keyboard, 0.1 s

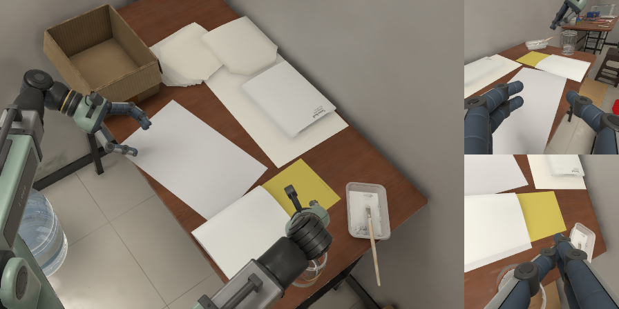R 237 1009 493, 18 81 56, 83 -43 35, 0, tips 0 21 142, 12 25 158, -12 25 158. L -138 1015 686, 90 35 -24, -29 11 -95, 58, tips 0 42 146, 12 -33 147, -12 -33 147. Camera 1155, 7 84 53, 100 -8 0

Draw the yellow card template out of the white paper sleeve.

R> d1 f11 w15 k1 q2 l3 thumb 0 -2 0 index 0 1 0 middle 0 1 0 L> d3 f6 s7 i3 e2 l2 x11
